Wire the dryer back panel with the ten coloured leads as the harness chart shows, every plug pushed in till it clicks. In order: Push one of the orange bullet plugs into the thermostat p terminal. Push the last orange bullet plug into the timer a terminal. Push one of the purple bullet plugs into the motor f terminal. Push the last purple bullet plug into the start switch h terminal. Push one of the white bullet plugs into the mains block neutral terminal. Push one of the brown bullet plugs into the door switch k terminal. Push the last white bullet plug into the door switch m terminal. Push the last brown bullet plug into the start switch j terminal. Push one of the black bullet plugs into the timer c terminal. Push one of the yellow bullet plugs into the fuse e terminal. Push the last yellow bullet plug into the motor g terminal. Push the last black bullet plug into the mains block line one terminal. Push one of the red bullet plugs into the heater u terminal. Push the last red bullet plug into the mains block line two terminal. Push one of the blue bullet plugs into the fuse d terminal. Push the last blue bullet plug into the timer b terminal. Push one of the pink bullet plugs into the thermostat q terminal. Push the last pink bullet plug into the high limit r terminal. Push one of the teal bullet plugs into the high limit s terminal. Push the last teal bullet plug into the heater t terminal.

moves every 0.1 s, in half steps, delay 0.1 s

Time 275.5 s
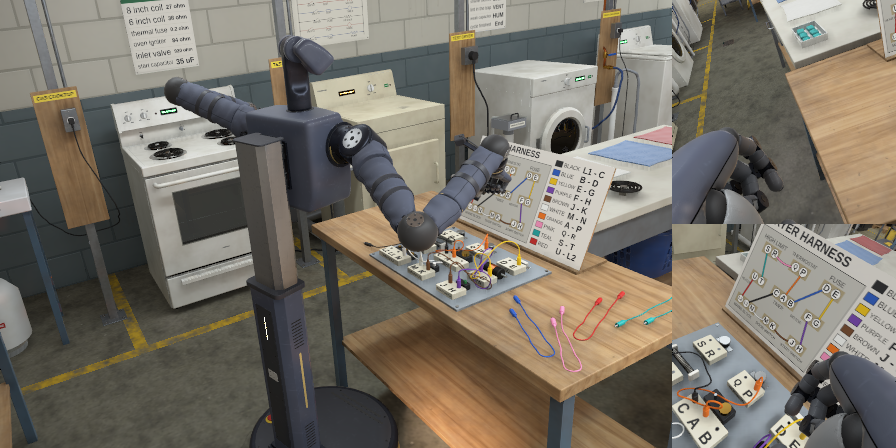C522 R589649626473594521562500578014t517527606i517567608m507544574r490541566l478539560e528638549 L445649788518594471415500447014t517473606i517433608m506456574r490460566l478461560e364572740

B474501440
B477501445
B482501458
B489500476
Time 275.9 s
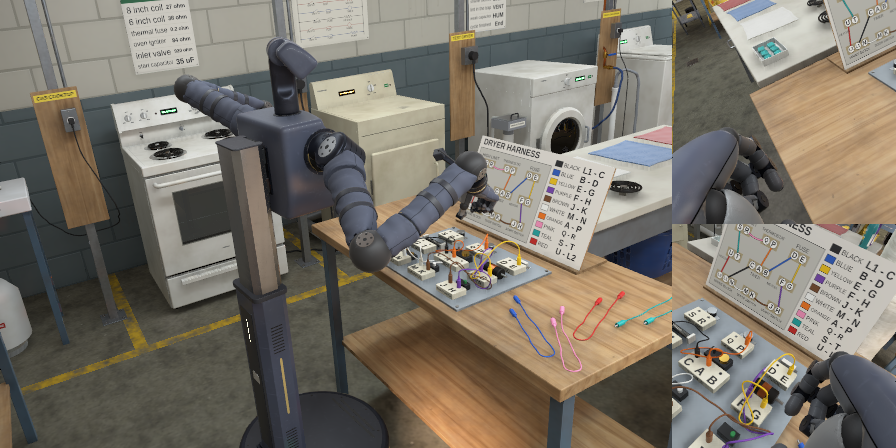C522 R572649596478594526575499567014t517527606i517567608m507544574r490541566l478539560e501638532 L459648780513594468407500462014t517473606i517433608m506456574r490460566l478461560e371572748

R504500505
L500500503
hold
R501500502
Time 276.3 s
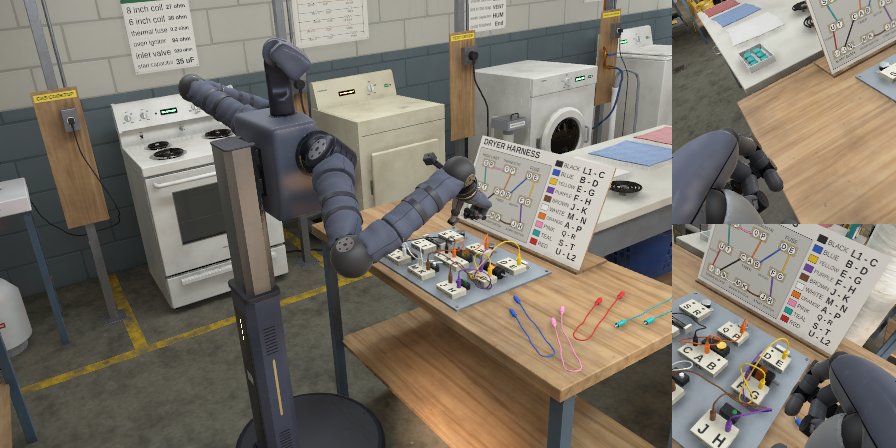C522 R570649593478594527576499565014t517527606i517567608m507544574r490541566l478539560e499638531 L461649779512594468406500465014t517473606i517433608m506456574r490460566l478461560e372572748

hold
hold
L500500500
hold
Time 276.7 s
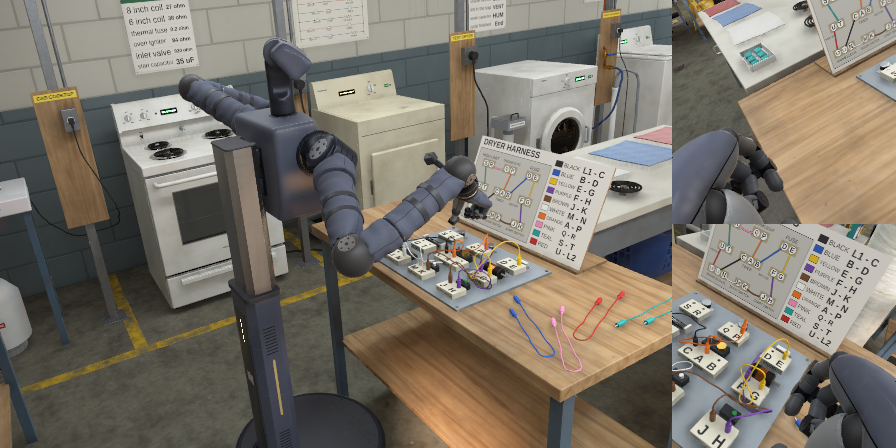C522 R570649593478594526576499565014t517527606i517567608m507544574r490541566l478539560e499638531 L461648779512594468406500465014t517473606i517433608m506456574r490460566l478461560e372572748

hold
hold
Re502508503
Re509524513
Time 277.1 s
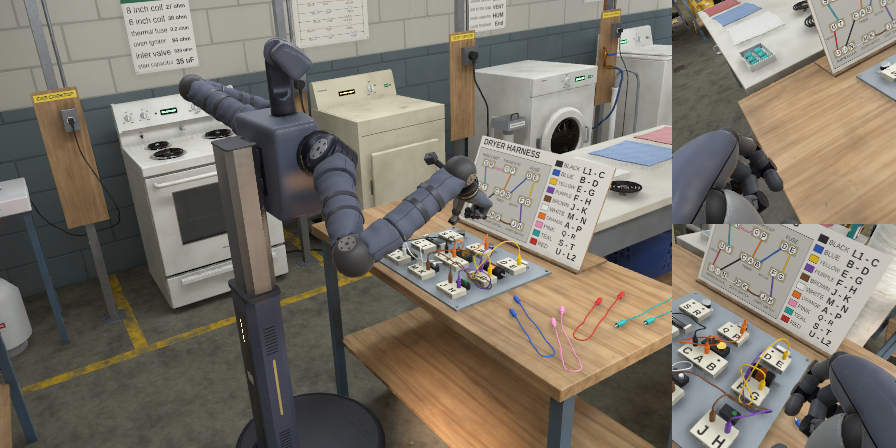C522 R570649593478594526576500565014t517527606i517567608m507544574r490541566l478539560e500638532 L461649779512594468406500465014t517473606i517433608m506456574r490460566l478461560e372572748

Re511534519
Re514538522
Re515538524
R500500503e515536524
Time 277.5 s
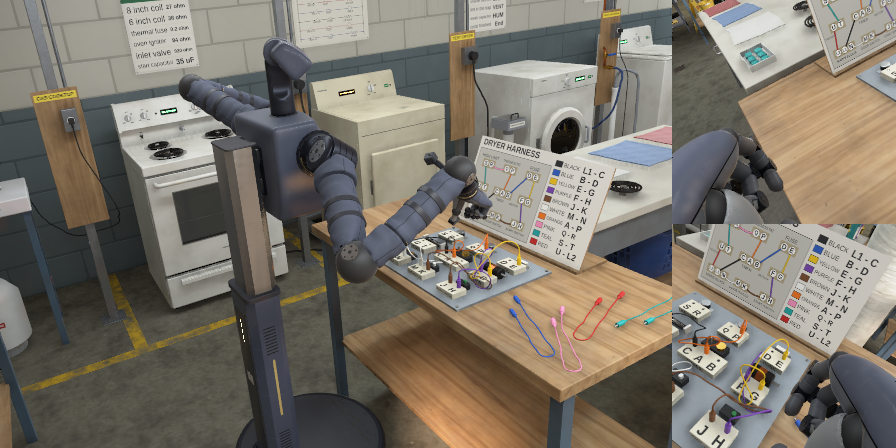C522 R570649593478594527576499565014t517527606i517567608m507544574r490541566l478539560e502647536 L461649779512594468406500465014t517473606i517433608m506456574r490460566l478461560e372572748

R492506520e508526519
R482514543501498502500
R470522571
R465530595501498502500
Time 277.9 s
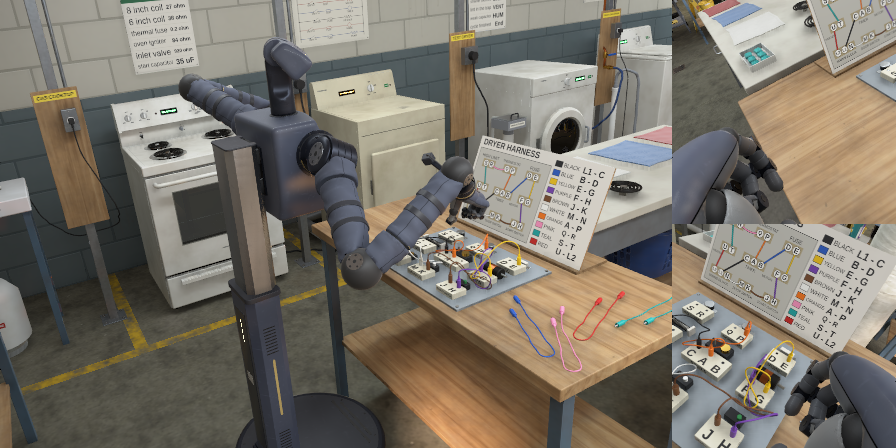C522 R567651600477594527576500565014t517527606i517567608m507544574r490541566l478539560e503651539 L461649779512594468406500465014t517473606i517433608m506456574r490460566l478461560e372572748

R468534607504498502500
R477536608505498504500
R484536611504498502500
R486536611504498502500
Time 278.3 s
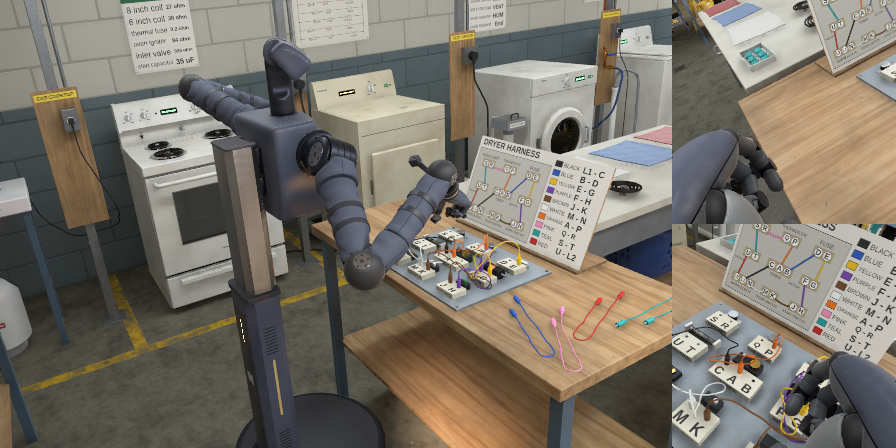C522 R561659623475593528575500567014t517527606i517567608m507544574r490541566l478539560e509650540 L461649779512594468406500465014t517473606i517433608m506456574r490460566l478461560e372572748

R485534612504498502500
R482532612504498502500e575508539
R475530609504498502500e564538562
R468530609e548560581
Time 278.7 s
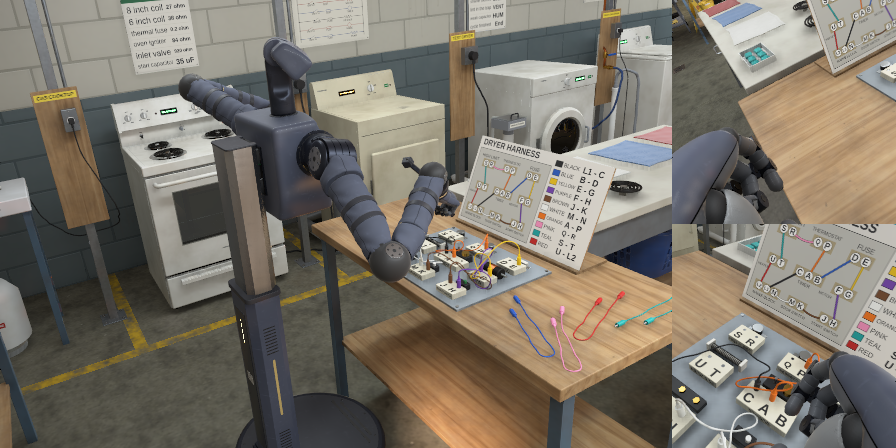C522 R557666647472592529573501568014t517527606i517567608m507544574r490541566l478539560e525652549 L461649779512594468406500465014t517473606i517433608m506456574r490460566l478461560e372572748

R457530605504498502500e529570592
R448530602504498502500
R440530598504498502500
R435530594
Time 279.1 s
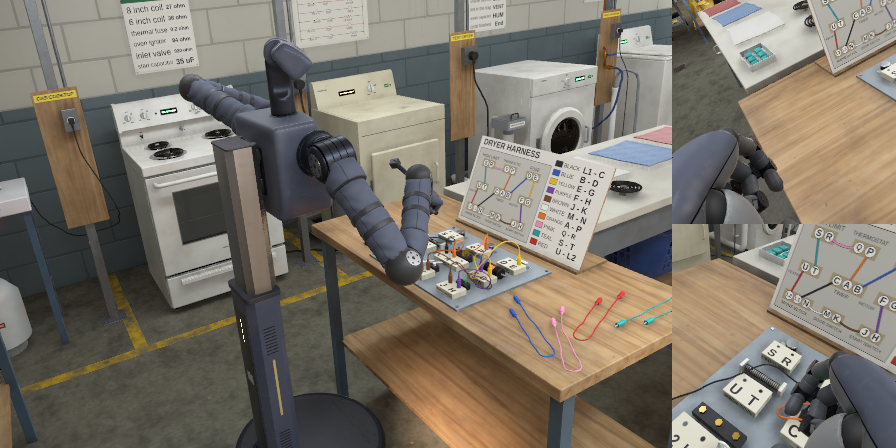C522 R546673670470590531572500570014t517527606i517567608m507544574r490541566l478539560e529667570 L461649779512594468406500465014t517473606i517433608m506456574r490460566l478461560e372572748

R431532589504498502500
R430532587
R437534590502498503500
R445536594502498503500
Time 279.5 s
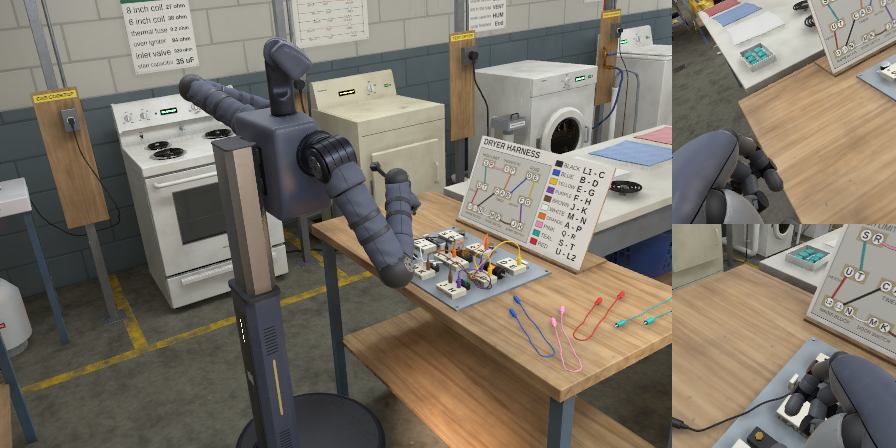C522 R531680690468589532571500571014t517527606i517567608m507544574r490541566l478539560e523678589 L461649779512594468406500465014t517473606i517433608m506456574r490460566l478461560e372572748

R454552587504498502500
R464572573504498502500
R476588545
R485592521
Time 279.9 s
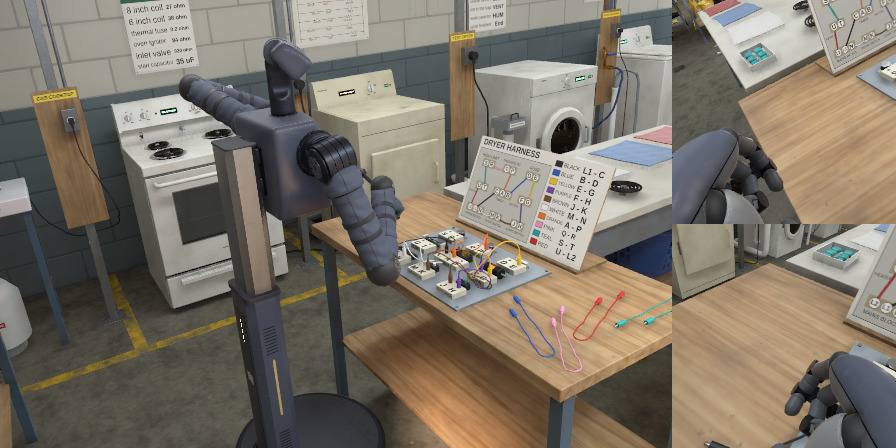C522 R522690707466588533569500572014t517527606i517567608m507544574r490541566l478539560e517682599 L461649780512594468406500465014t517473606i517433608m506456574r490460566l478461560e372572748

R490580507
R495562504503500500500
R498536501
R499512498500500500500
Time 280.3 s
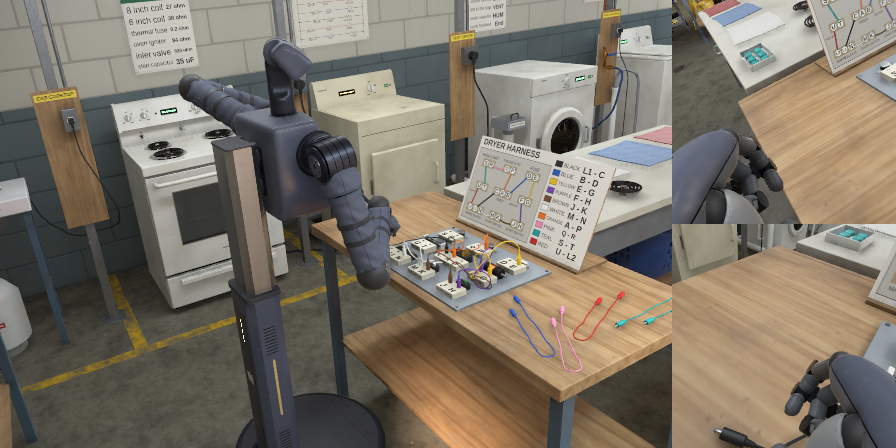C522 R519708710465587534569500572014t517527606i517567608m507544574r490541566l478539560e511684597 L461649779512594468406500465014t517473606i517433608m506456574r490460566l478461560e372572748

hold
R502500499
R500502500
R486514515502500503500
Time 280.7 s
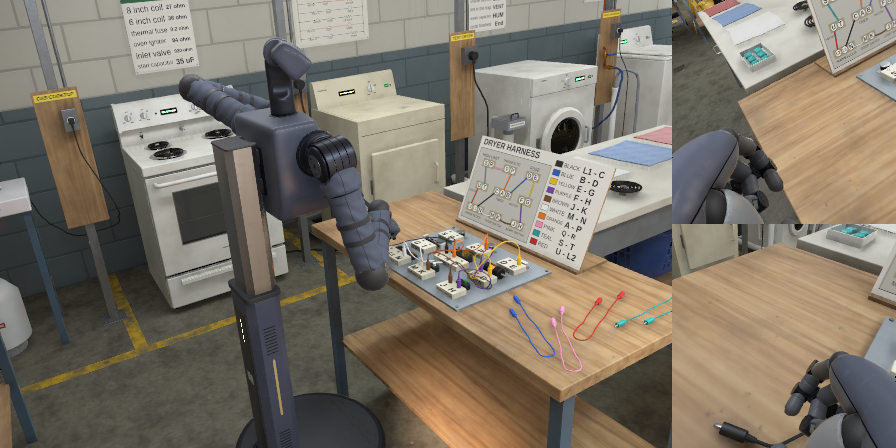C522 R519709710465588534569500572014t517527606i517567608m507544574r490541566l478539560e511684597 L461649779512594468406500465014t517473606i517433608m506456574r490460566l478461560e372572748

R469532529504500505500
R466546532504502505500
R473550524
R485534513
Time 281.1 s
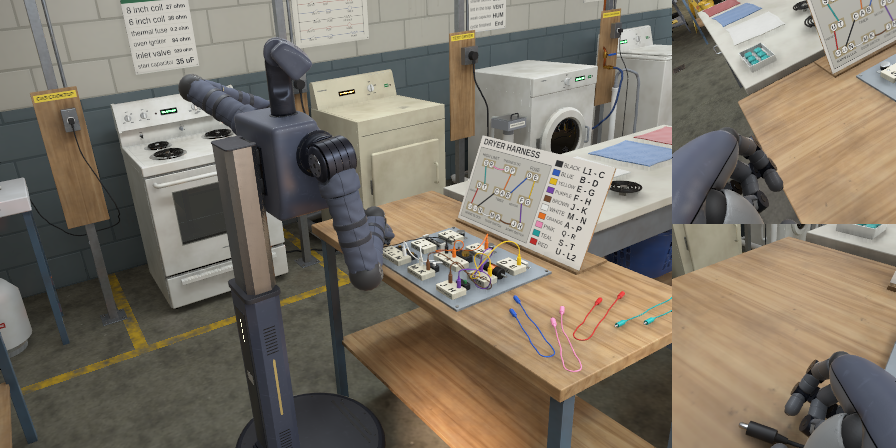C522 R513718716463586535570501572014t517527606i517567608m507544574r490541566l478539560e505686601 L461649780512594468406500465014t517473606i517433608m506456574r490460566l478461560e372572748

R495512504
hold
R499502498500500500500t500503500i500497500
R500502500t500505500i500495500
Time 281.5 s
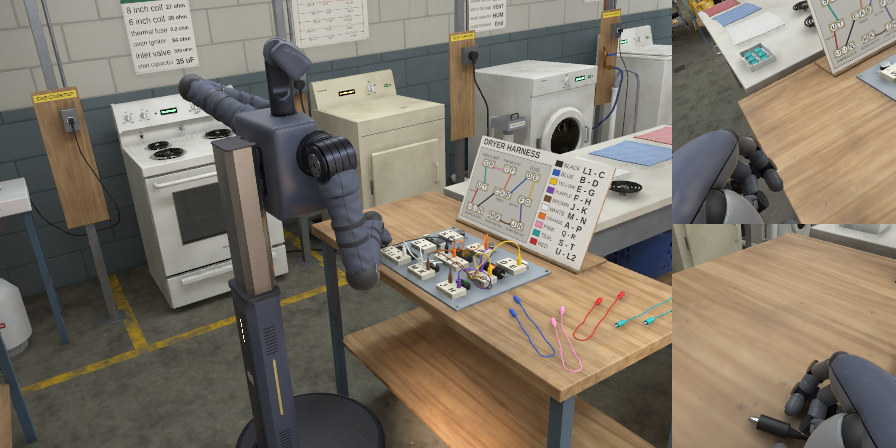C522 R512719717463585536570500572013t517527606i517566608m507544574r490541566l478539560e504686602 L461649779512594468406500465014t517473606i517433608m506456574r490460566l478461560e372572748

hold
Ri501495500
Rt500502500i501495500
Ri501495500
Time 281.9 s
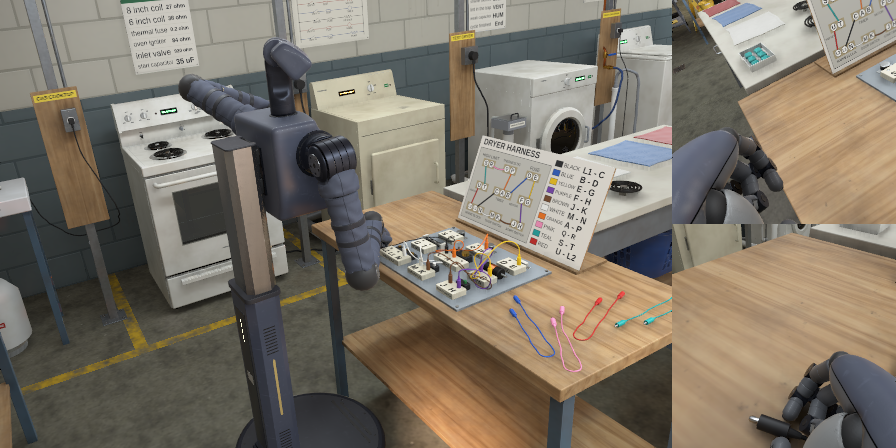C522 R512719717463586536570500572005t518532606i518560608m507544574r490541566l478539560e504686602 L461649779512594468406500465014t517473606i517433608m506456574r490460566l478461560e372572748

Rt500502500i500495500
Rt499503500i500495500
Rt500501500i500499500
Rt500504498i501496498m500500499r500500499l501501498
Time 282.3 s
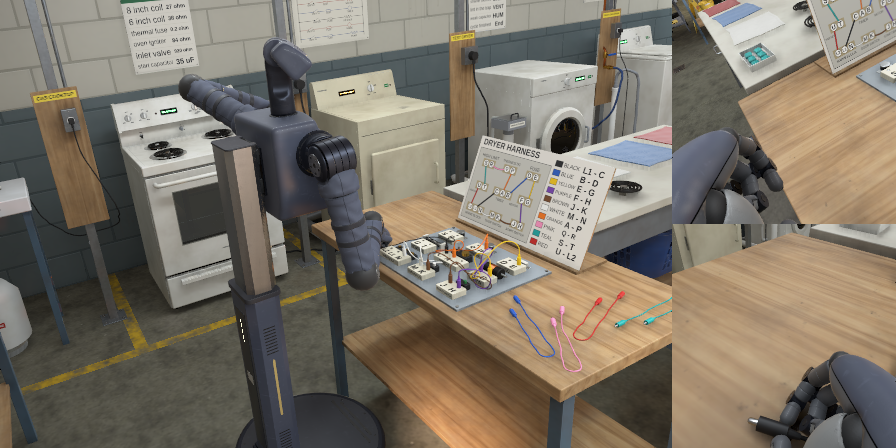C522 R512719717463586536570500572002t518533607i518556608m507544574r490541566l478539560e504686602 L461649779512594468406500465014t517473606i517433608m506456574r490460566l478461560e372572748

Rt501508496i502492496m500500497r500500497
Rl501500497
Rt500505498i500495498m500500497r500500497l501500497
Rm500500497r500500497
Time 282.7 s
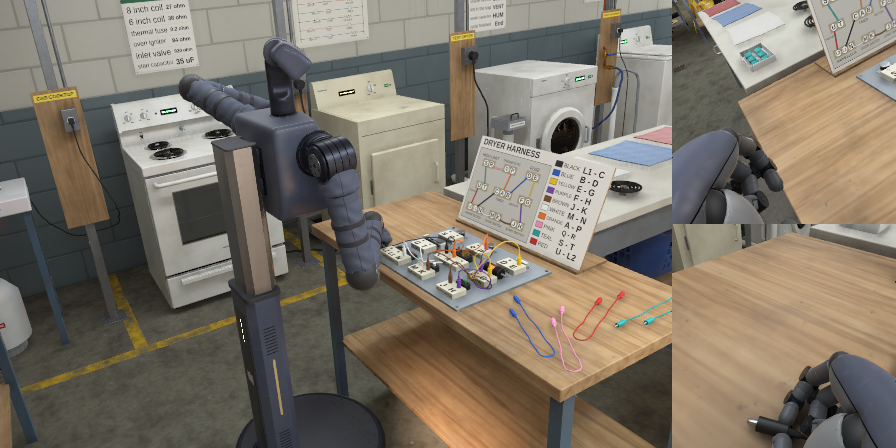C522 R512719717463586536570500572001t518534606i519556608m507544571r490540563l479539557e504686602 L461649779512594468406500465014t517473606i517433608m506456574r490460566l478461560e372572748

Ri500494497m500500497l500500498
Rt500506497m500500497r500500497l500500498
Rt500507497i501493496m500500497l500500498
R500500500t501510496i502491495m500500497r500501497l500501498
R500480500499500498500t502516491i503485490
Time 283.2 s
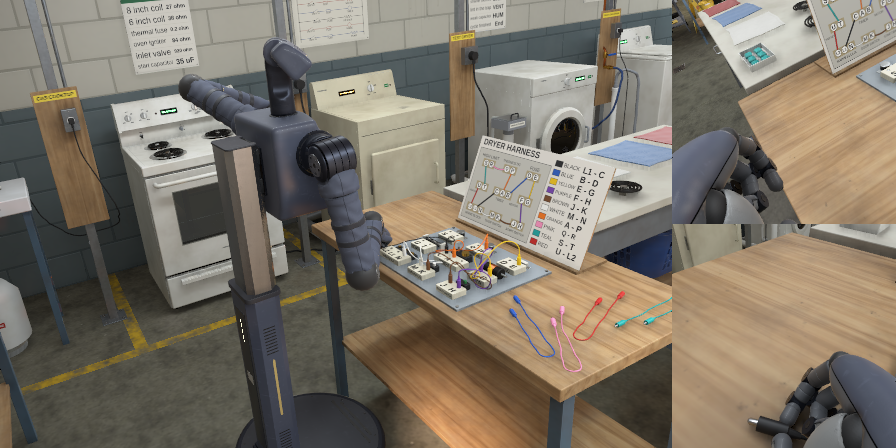C522 R512719717463586536570500572001t518534606i519556608m507544566r490540559l479540554e504686602 L461649779512594468406500465014t517473606i517433608m506456574r490460566l478461560e372572748

R502452499495498494500t502520488i504481487m500501498l500501499
R507420493487496485500t502516491i503485490m500501498r500501499l500501498e524496522
R511398485478496476500t501512494i502488493m500501498r500501498e538492539
R518390477473494470500t502514492i503486491
